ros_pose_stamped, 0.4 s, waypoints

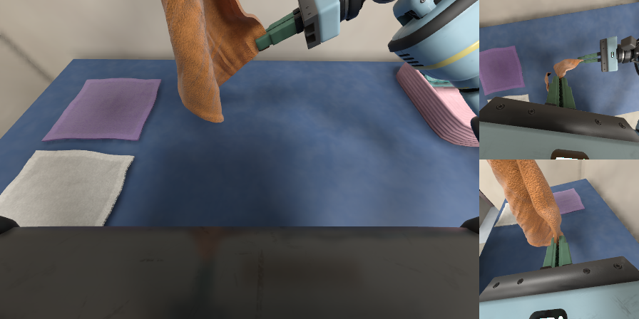R 571 -45 214, 6 87 -48, 100 -4 5, 3. L 525 68 407, 35 -12 -93, -40 -92 -3, 3. Base. Head 0 61. Camera 214 0 375, 48 0 -88, 0 -100 0
right_pose: {position: {x: 0.5708, y: -0.0447, z: 0.2137}, orientation: {x: -0.613, y: -0.605, z: -0.382, w: 0.337}}
right_gripper: {position: 0.0028}
left_pose: {position: {x: 0.5246, y: 0.0676, z: 0.4075}, orientation: {x: 0.961, y: -0.203, z: 0.185, w: 0.024}}
left_gripper: {position: 0.0032}
base: {forward: 0.0000, left: 0.0000, turn_left: 0.000}
head: {pan: 0.001, tilt: 1.066}

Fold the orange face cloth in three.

right_pose: {position: {x: 0.5745, y: -0.0590, z: 0.2289}, orientation: {x: -0.632, y: -0.623, z: -0.354, w: 0.294}}
right_gripper: {position: 0.0022}
left_pose: {position: {x: 0.5286, y: 0.0840, z: 0.3999}, orientation: {x: 0.927, y: -0.326, z: 0.182, w: 0.027}}
left_gripper: {position: 0.0000}
base: {forward: 0.0000, left: -0.0001, turn_left: 0.000}
